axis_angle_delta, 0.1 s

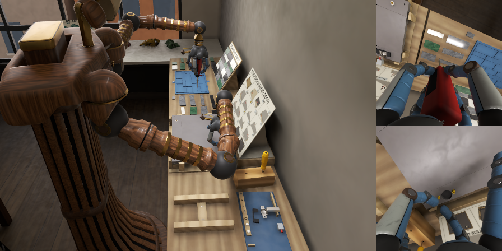R 604 52 116, 0 0 -100, 98 18 0, 12, tips 0 -16 163, 146 0 157, 0 16 163, -146 0 158. L 618 643 281, -2 0 -100, -83 56 2, 35, tips 0 30 176, 27 -2 176, -1 -25 176, -27 1 176. Base. Camera 181 -1121 1097, 17 80 -57, 98 -21 -1

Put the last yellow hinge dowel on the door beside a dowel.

right position: -1.3 1.6 1.4; rotation: -0.29 0.92 0.24 0.2; gripper: 1.2; thumb: 0.0 0.0 0.0; index: 0.0 0.0 0.0; middle: 0.0 0.0 0.0; ring: 0.0 0.0 0.0
left position: 0.0 0.0 0.1; gripper: 2.0; thumb: -0.1 -2.3 -1.4; index: -3.3 0.2 -2.1; middle: 0.1 3.2 -2.0; ring: 3.3 0.0 -2.1
base: 0.0 0.0 0.0
